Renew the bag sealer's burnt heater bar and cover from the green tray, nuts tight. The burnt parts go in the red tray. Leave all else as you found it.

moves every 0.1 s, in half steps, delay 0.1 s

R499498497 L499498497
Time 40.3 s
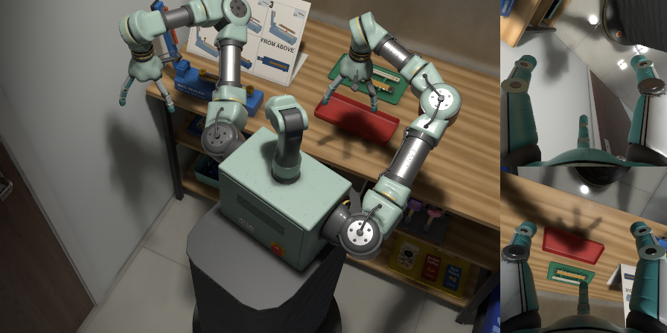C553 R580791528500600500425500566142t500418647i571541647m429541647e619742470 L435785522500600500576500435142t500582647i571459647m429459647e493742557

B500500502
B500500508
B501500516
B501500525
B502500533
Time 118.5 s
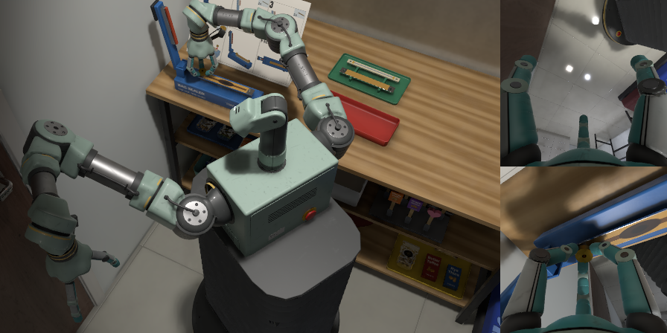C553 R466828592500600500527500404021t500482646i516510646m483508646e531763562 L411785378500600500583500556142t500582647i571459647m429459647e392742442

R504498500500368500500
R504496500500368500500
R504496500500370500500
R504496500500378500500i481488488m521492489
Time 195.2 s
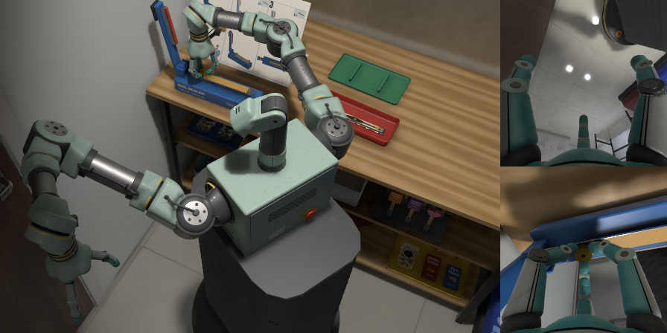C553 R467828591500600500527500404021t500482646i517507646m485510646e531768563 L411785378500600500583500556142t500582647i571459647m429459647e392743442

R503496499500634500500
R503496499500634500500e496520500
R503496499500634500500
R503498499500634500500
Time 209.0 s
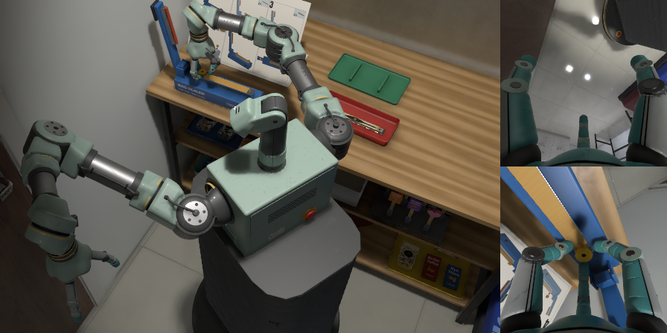C553 R466829591501600500401500486037t500473647i523513647m477513647e531774564 L411785378500600500583500556142t500582647i571459647m429459647e392743442

R503498499500366500500
R503498499500366500500
R503498499500366500500
R503498499500366500500e498494496
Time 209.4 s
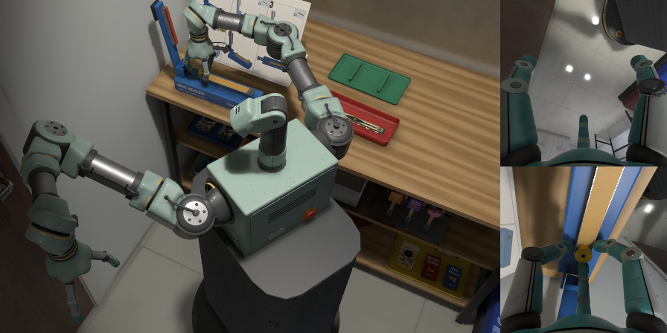C553 R466829591501600500443500418038t500473647i523513647m477514647e531771563 L411785378500600500583500556142t500582647i571459647m429459647e392743442

R504498498500366500500
R504498498500366500500
R503498499500366500500
R503496499499364502500
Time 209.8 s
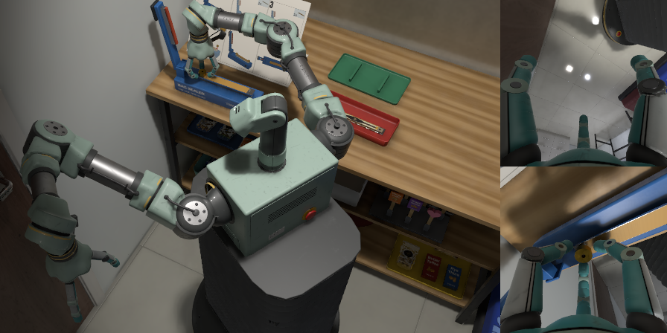C553 R466829591501600501522500403038t500473647i523513646m477514647e531769563 L411785378500600500583500556142t500582647i571459647m429459647e392742442

R503496499499364502500
R504498498500366500500
R504498498500366500500
R504498498500374500500
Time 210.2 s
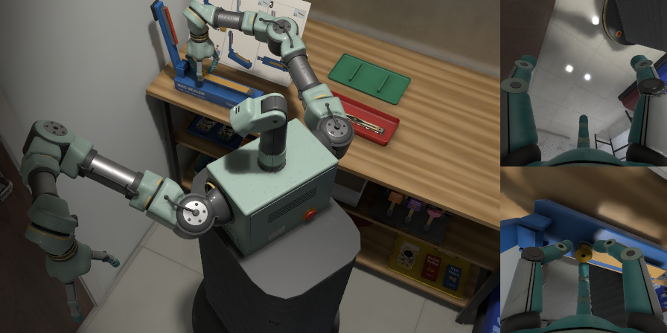C553 R466829592500600500587500451038t500473647i523513646m477514647e532767563 L411785378500600500583500556142t500582647i571459647m429459647e392743442

R503496499500412500500
R503498499500456500500
hold
hold
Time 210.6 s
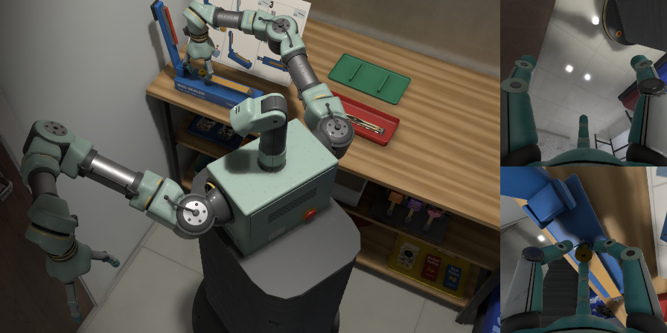C553 R466829591500600500600500508038t500473647i523513646m476514647e531765563 L411785378500600500583500556142t500582647i571459647m429459647e392743442

hold
R503498499499502502500t500506500i496498500m505497500
R503498499499504502500
Rt500506500i496498500m505497500
Rt500506500i496498500m505497500
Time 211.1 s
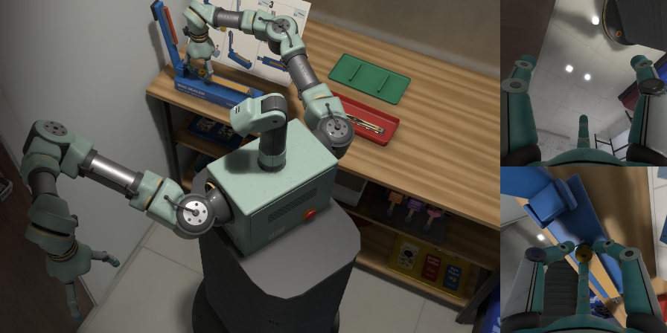C553 R466829591500600500600500508031t500477647i520512647m479512647e531765563 L411785378500600500583500556142t500582647i571459647m429459647e392743442

Rt500506500i496498500m505497500
R503498499500508500500t500501500i496497500m505497500
R503498499500546500500t500505498i495497498m506497497
R503498499500590500500t500511494i488493493m513492492
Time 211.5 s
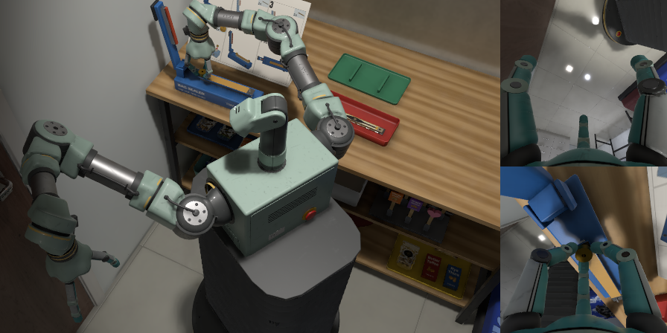C553 R466829591500600500600500506024t500481648i518510647m483510648e531765563 L411785378500600500583500556142t500582647i571459647m429459647e392743442

R503498499502622501500t500517491i481490488m519488487e495520504
R503498499502632501500t500517491i480489488m519487487
R503496499500634500500
R504496498500636500500m518486488
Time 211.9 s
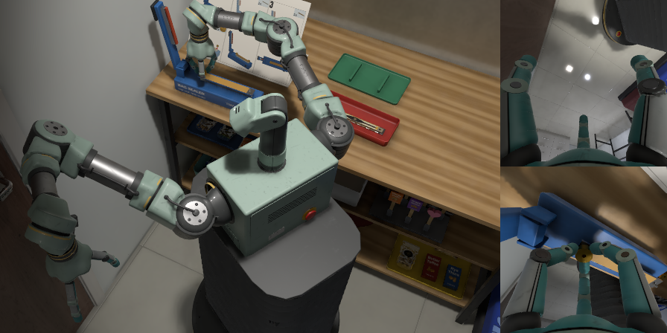C553 R466829591500600500584500446021t500482646i516510646m485511646e532768563 L411785378500600500583500556142t500582647i571459647m429459647e392743442

R504494498500636500500
R504494498500636500500
R503494499500634500500
R503494499500634500500
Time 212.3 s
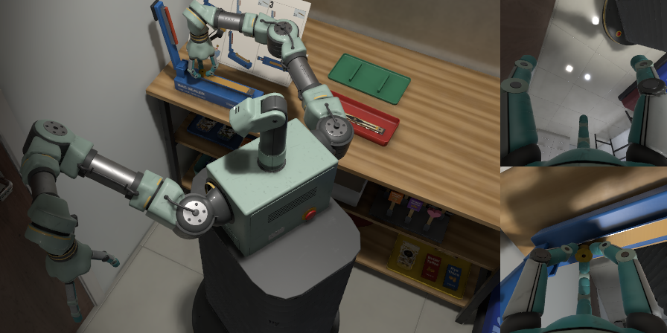C553 R466829591500600500517500401021t500482646i516510646m485510646e532770563 L411785378500600500583500556142t500582647i571459647m429459647e392743442

R504494498500634500500
R504494498500636500500
R504494498500636500500
R504494498500636500500i481490489m517485489
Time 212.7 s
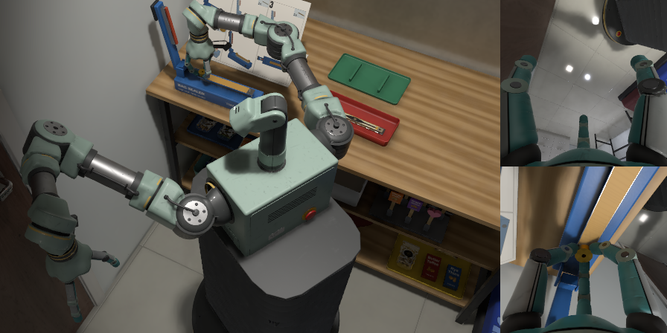C553 R466829592500600500439500421021t500482646i516509646m485511646e532772564 L411785378500600500583500556142t500582647i571459647m429459647e392742442

R504494498500634500500
R504494498500634500500
R502494497500634500500t500516492i480491489m516483488
R502494497500628500500
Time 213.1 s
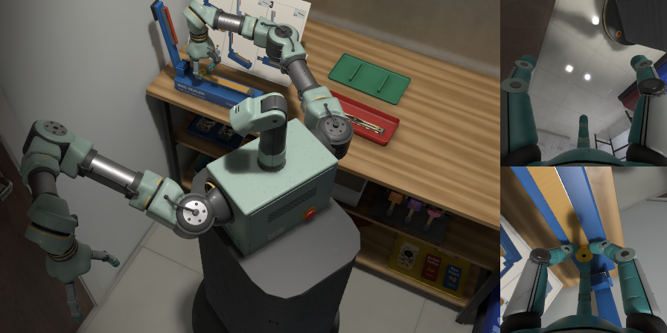C553 R466829592501600500400501492021t500482646i518508646m486512646e531774564 L411785378500600500583500556142t500582647i571459647m429459647e392742442

R500494496499590502500i477495488m514484489
R499494494499546502500i475498488m513486490
Ri475500489m514483490
hold
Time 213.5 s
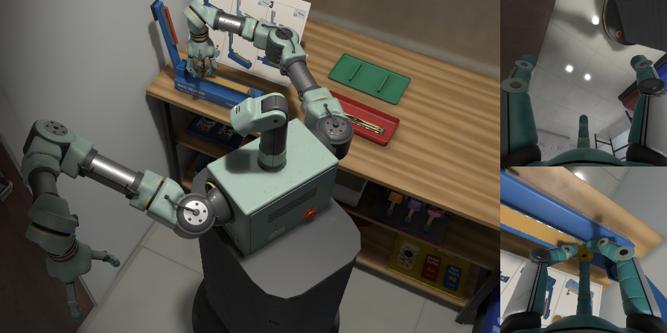C553 R467829591500600499413501549020t500483646i518503645m485511646e531776564 L411785378500600500583500556142t500582647i571459647m429459647e392742442

Ri477502490m515482489
R503496499500506500500
R503496499500542500500i476503490m515481488
R503496499500576500500e492520497
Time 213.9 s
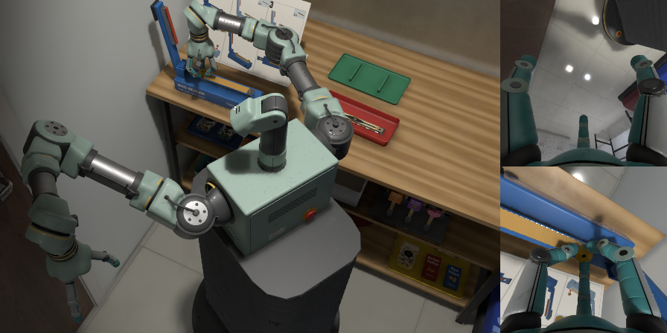C553 R467829591500600499414501552020t500483646i517504645m485511646e531776564 L411785378500600500583500556142t500582647i571459647m429459647e392743442

R503496499500572500500i476504489m514479488
hold
R502496501500514500500i476506490m514477488
hold
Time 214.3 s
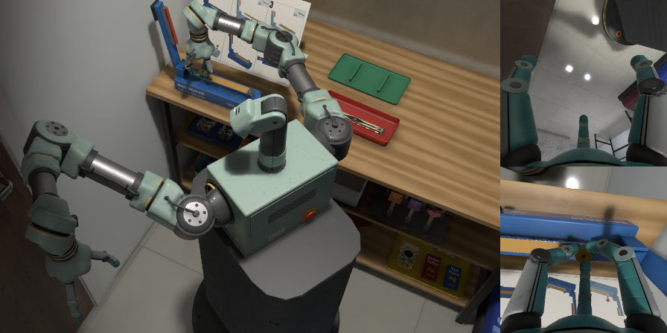C553 R466829591501600499437501578020t500483646i517503645m485512646e531779564 L411785378500600500583500556142t500582647i571459647m429459647e392743442

Rt501516492m513476487
Rt501512495i482502493m513483491
Rt500504498i494501498m504494497
R504496500502504501500t500499500i501500500m499500500
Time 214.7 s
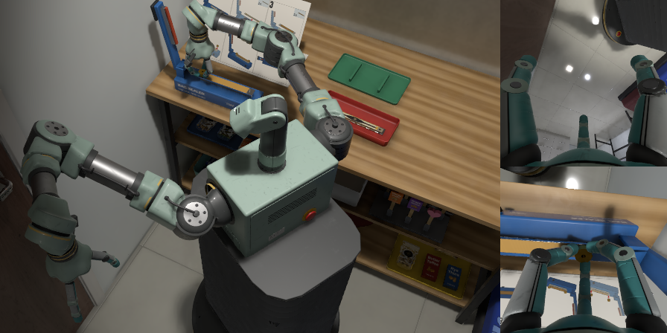C553 R466829591501600499438501579021t500482647i517503645m485512646e530778564 L411785378500600500583500556142t500582647i571459647m429459647e392743442

Rt500498500i502502500m498501500
R504496500t500497500i502503500m497501500
R503490499500502500500t500497500i502503500m496501500
R503484499t500490500i507509501m492503500
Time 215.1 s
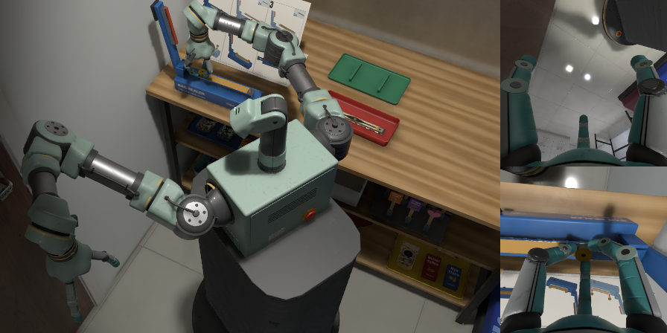C553 R466829591500600500439500580027t500479647i521505645m483514646e531779564 L411785378500600500583500556142t500582647i571459647m429459647e392743442

R502472497t500492500i508510501m492502500
R504464498500498500500t500494500i505508501
R512460496500484500500i501504500m497500500
R524464491500464500500
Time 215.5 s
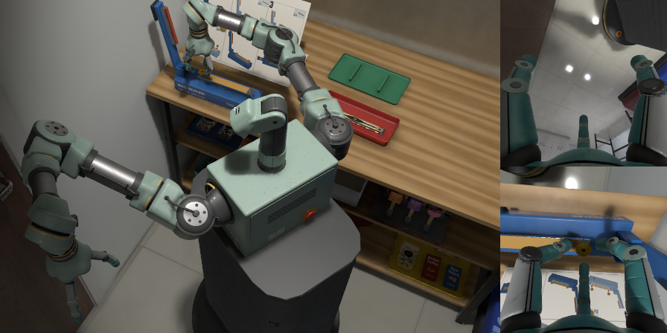C553 R466824591500600500439500580044t500470647i527514647m475516646e530776564 L411785378500600500583500556142t500582647i571459647m429459647e392743442

R547468485500438500500e548486513
R571472476500414500500
R594476469500394500500
R607484460498380499500
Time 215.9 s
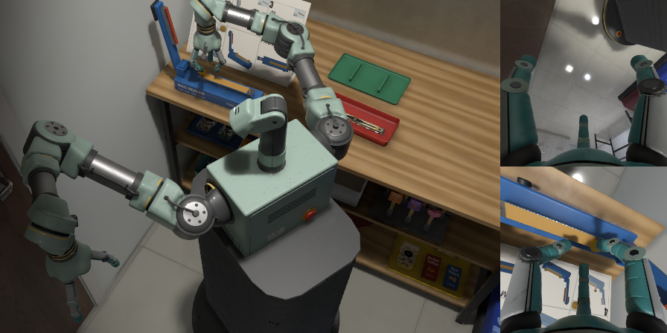C553 R475818589500600501413500549044t500470647i526515646m474515646e539772566 L411785378500600500583500556142t500582647i571459647m429459647e392743442

R611492454498372499500
R610496448498370499500
R609502443498370499500
R608506440498370499500
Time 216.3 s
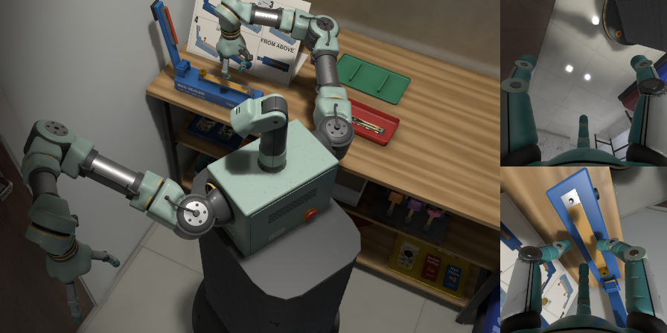C553 R494817581500600501403500474044t500470647i526515646m474515646e560769568 L411785378500600500583500556142t500582647i571459647m429459647e392743442

R606514439498368499500
R603520439498368499500
R601530443498370499500
R599540446498370499500
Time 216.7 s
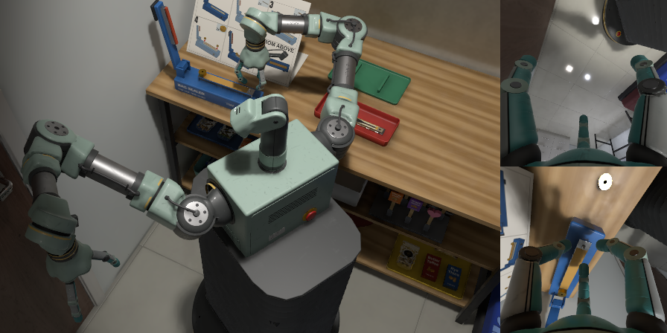C553 R513820570500600501453501412044t500470647i526515646m474515646e581768566 L411785378500600500583500556142t500582647i571459647m429459647e392743442

R597550450498370499500
R591558453498372499500
R574558461500388500500
R555554473500408500500
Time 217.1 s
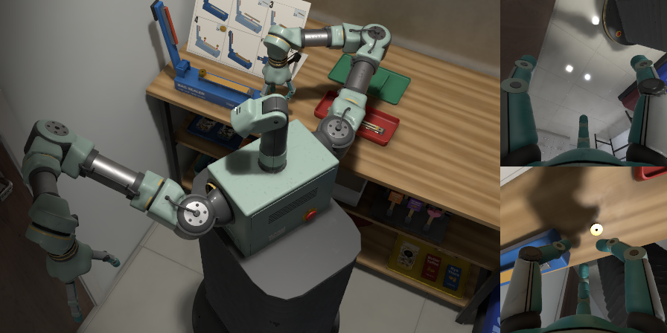C553 R530830561500600500530500405044t500470647i526515646m474515646e598771561 L411785378500600500583500556142t500582647i571459647m429459647e392743442

R531542484500436500500
R516530493501460498500
R504514498500480500500
hold
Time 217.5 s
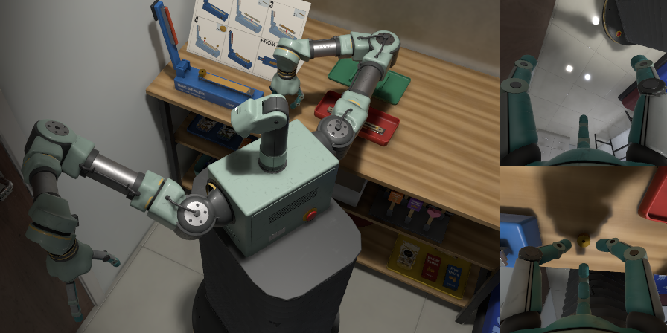C553 R535837559500600500564500423044t500470647i526515646m474515646e605775557 L411785378500600500583500556142t500582647i571459647m429459647e392743442

hold
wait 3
R499496497
hold
hold
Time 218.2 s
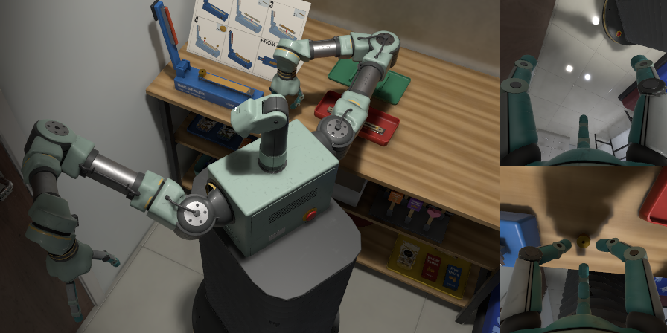C553 R535838559500600500565500424044t500470647i526515646m474515646e605775557 L411785378500600500583500556142t500582647i571459647m429459647e392743442

hold
R500508500
R502520501
R502534501501500498500
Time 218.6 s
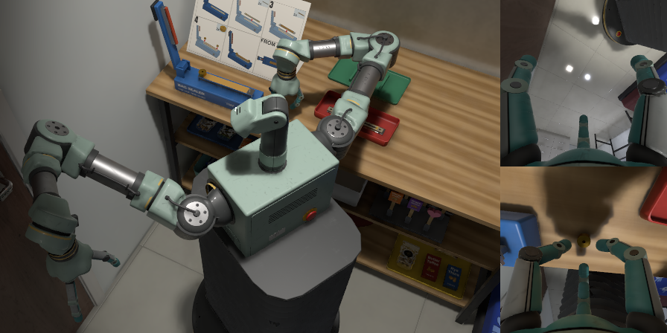C553 R535838559500600500565500424044t500470647i526515646m474515646e605775558 L411785378500600500583500556142t500582647i571459647m429459647e392743442

R502540501
R500538500
R500532500
R501522498
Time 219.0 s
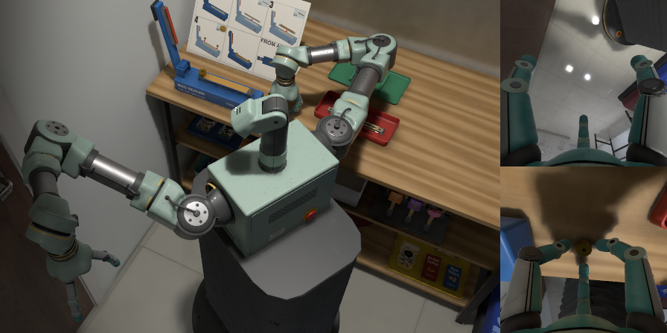C553 R535845559500600500565500424044t500470647i526515646m474515646e604778558 L411785378500600500583500556142t500582647i571459647m429459647e392743442

R501514498
R501506498
hold
hold
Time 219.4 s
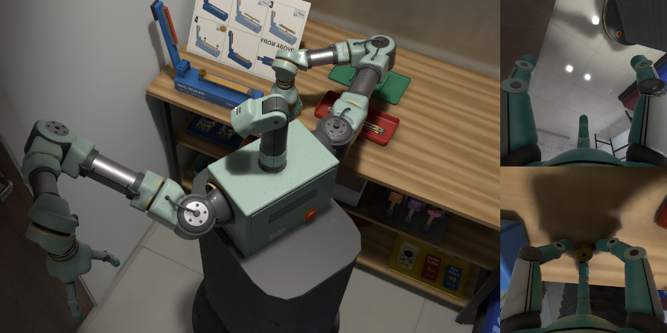C553 R535848559500600500565500424044t500470647i526515646m474515646e604780558 L411785378500600500583500556142t500582647i571459647m429459647e392743442

hold
R503498499500498500500t500506500i496498500m504497500
R502498501
R502496501499498502500t500506500m504497500
R502496501t500506500i496498500m504498500
Rt500505500i496498500m504498500
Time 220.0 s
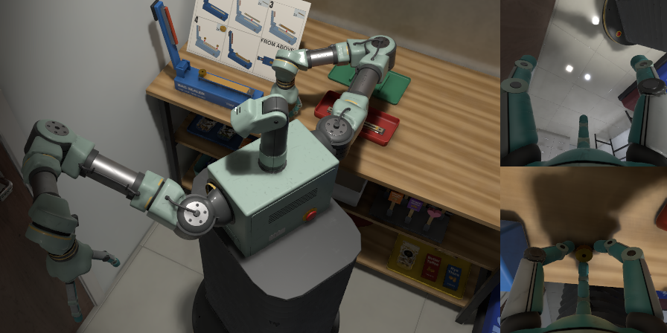C553 R535848559500600500566500424035t500476647i523513646m478513647e604780558 L411785378500600500583500556142t500582647i571459647m429459647e392743442

Rt500506500i496498500m504498500
Rt500506500i496498500m504498500
Rt500505500i496498500m504497500
R501490498t500500499i496498500m500500499
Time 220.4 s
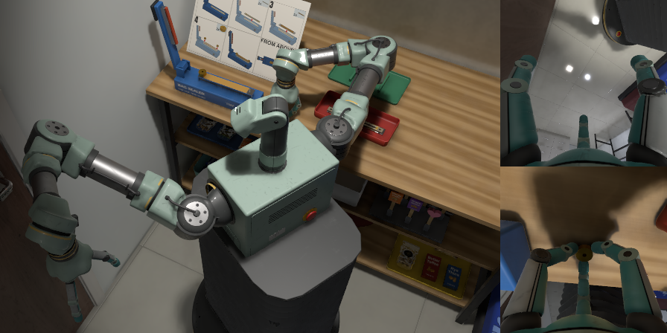C553 R535848559500600500566500425025t500482647i519511646m481511647e605780558 L411785378500600500583500556142t500582647i571459647m429459647e392743442

R502482497500496500500t500505497i496497498m505497497
R501476498500482500500t500511495i489493494m513492493
R500470500500464500500t500517492i483489489m520488489e494478501
R497460501501440498500t500517492i482489489m521487488e491470504
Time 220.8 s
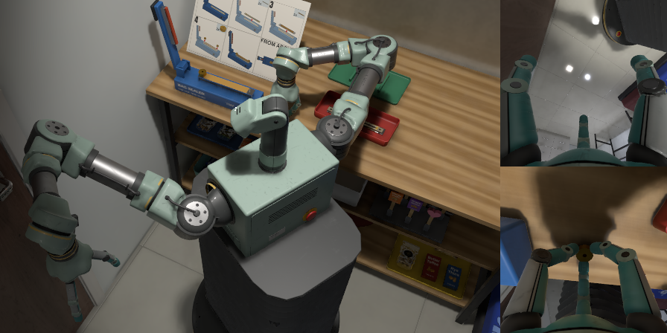C553 R535846559500600500568500427022t500484646i517510646m482511646e605779558 L411785378500600500583500556142t500582647i571459647m429459647e392743442

R493450503500416500500e486462503
R487440506500394500500
R481436512500380500500
R473434514500374500500i482490490
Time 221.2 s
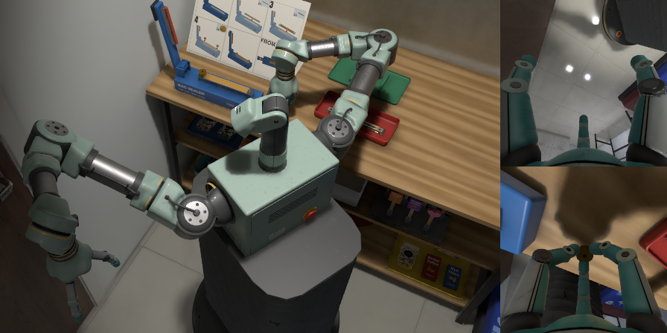C553 R533837560500600500597500474020t500485646i516509645m482511646e603771558 L411785378500600500583500556142t500582647i571459647m429459647e392743442

R466438517500372500500
R459444517500370500500
R453448518500370500500
R447452517500370500500
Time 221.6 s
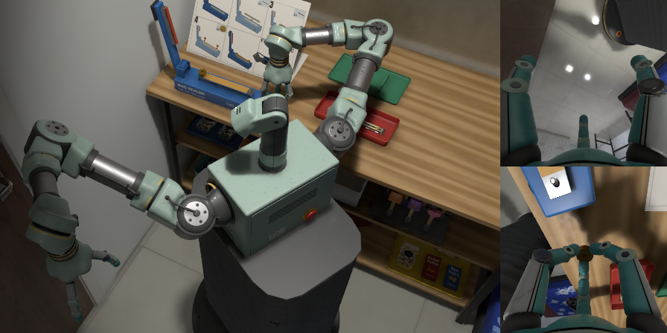C553 R528827563500600500591500541020t500485646i516509645m482511646e598765560 L411785378500600500583500556142t500582647i571459647m429459647e392743442

R445454517500372500500
R447454517500370500500
R451452519500370500500
R452450520502370501500e448452501
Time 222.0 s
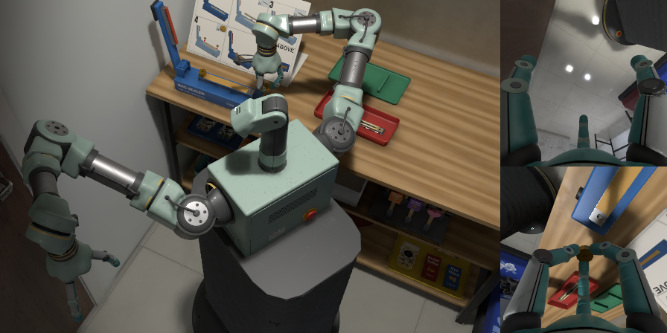C553 R518819566501600500534500594020t500485646i516509645m482511646e588757562 L411785378500600500583500556142t500582647i571459647m429459647e392743442

R454450521501374503500e449454499
R458462519499388502500
R466478517500410500500
R479494511500436500500
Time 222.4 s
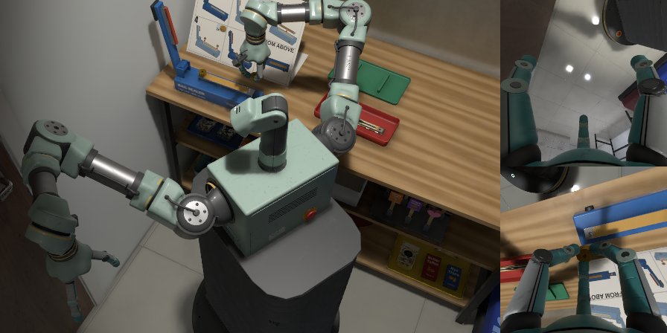C553 R510811570500600500459500591020t500485646i516509645m482511646e580749562 L411785378500600500583500556142t500582647i571459647m429459647e392743442

R490502505502460501500
R500504500500480500500
hold
R504498498500498500500i482491490
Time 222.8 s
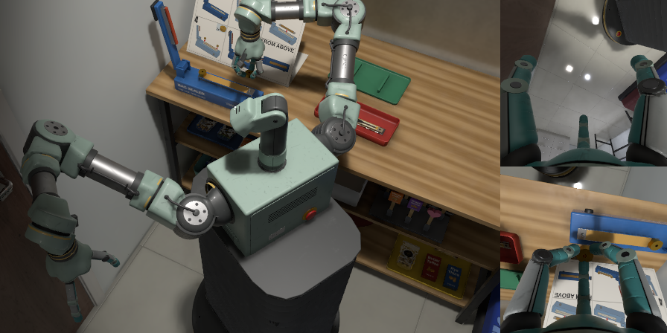C553 R506811572500600500433500574020t500485646i516509645m482511646e577748562 L411785378500600500583500556142t500582647i571459647m429459647e392743442

R501498498
hold
R501500498
R503508499
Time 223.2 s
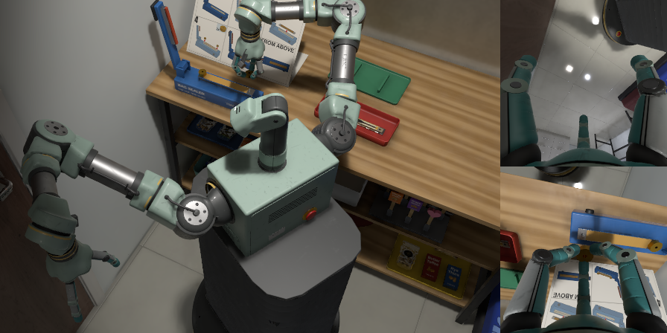C553 R507811572500600500432500574020t500485646i516510645m482511646e576748562 L411785378500600500583500556142t500582647i571459647m429459647e392743442

R504520498
R507536497
R507544497
R506546499
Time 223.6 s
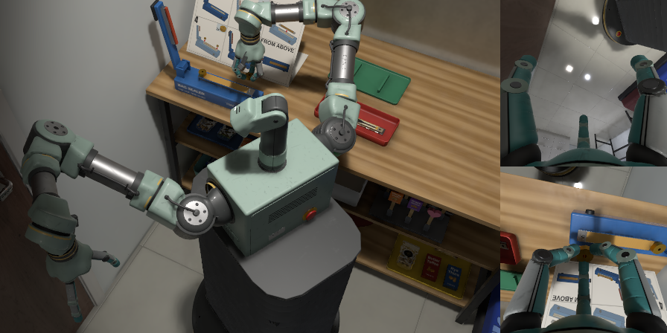C553 R507815571500600500432500574020t500485646i516510645m482511646e577750563 L411785378500600500583500556142t500582647i571459647m429459647e392743442

R503542499
R501534498
R501526498
R501516498
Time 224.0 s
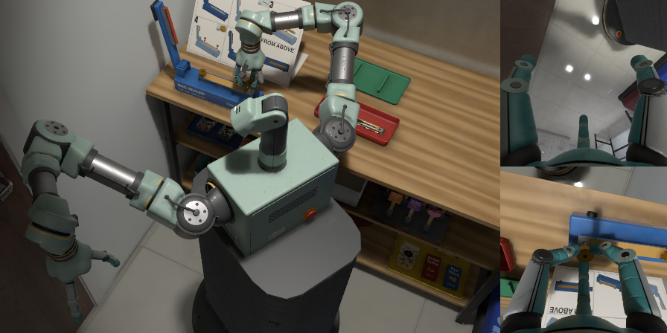C553 R507823571500600500432500574020t500485646i516510645m482511646e577755564 L411785378500600500583500556142t500582647i571459647m429459647e392743442

R503512499
R503508499
R503506499
hold
